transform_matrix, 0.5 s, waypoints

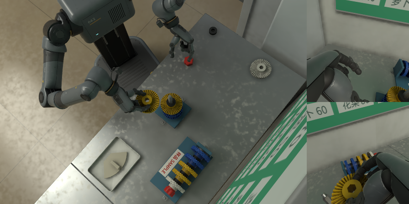R 552 -79 286, 20 68 -71, 92 -37 -9, 23, tips 18 17 124, 26 69 125, 6 45 63, -14 43 56. L 467 163 264, 42 -52 -74, -71 -70 9, 37, tips 17 -10 124, 27 -83 125, 6 -44 74, -13 -40 67. Base. Camera 978 -137 1534, -31 7 -95, 55 82 -12
right matrix: 0.328 0.923 0.201 0.552 0.636 -0.373 0.675 -0.079 0.698 -0.093 -0.710 0.286; gripper: 0.023; thumb: 0.018 0.017 0.124; index: 0.026 0.069 0.125; middle: 0.006 0.045 0.063; ring: -0.014 0.043 0.056
left matrix: 0.568 -0.706 0.424 0.467 -0.489 -0.703 -0.516 0.163 0.662 0.086 -0.745 0.264; gripper: 0.037; thumb: 0.017 -0.010 0.124; index: 0.027 -0.083 0.125; middle: 0.006 -0.044 0.074; ring: -0.013 -0.040 0.067
base: 0.000 0.000 0.000

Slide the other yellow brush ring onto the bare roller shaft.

right matrix: 0.337 0.918 0.209 0.573 0.632 -0.386 0.672 -0.007 0.697 -0.094 -0.710 0.283; gripper: 0.008; thumb: 0.019 0.027 0.123; index: 0.025 0.060 0.123
left thumb: 0.017 -0.009 0.124; middle: 0.006 -0.044 0.075
